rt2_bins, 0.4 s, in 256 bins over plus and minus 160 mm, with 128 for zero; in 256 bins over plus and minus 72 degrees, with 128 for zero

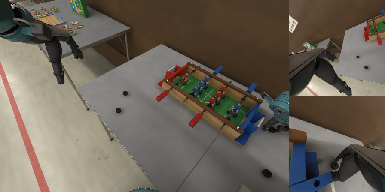R 457 -542 16, 0 0 -100, -1 -100 0, 27, tips 15 18 124, 15 76 125, 6 43 74. L 448 244 319, -3 0 -100, -100 0 3, 96, tips 15 12 123, 21 -106 124, 4 -106 125. Base. Camera 161 6 555, 63 5 -77, 8 -100 0

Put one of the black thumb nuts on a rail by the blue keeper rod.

0 128 127 126 128 128 128 196 128 132 128 128 125 128 128 128 128 128 128 128 128 128 128 0 128 128 128 128 128 128 128 128 128 128 128 128
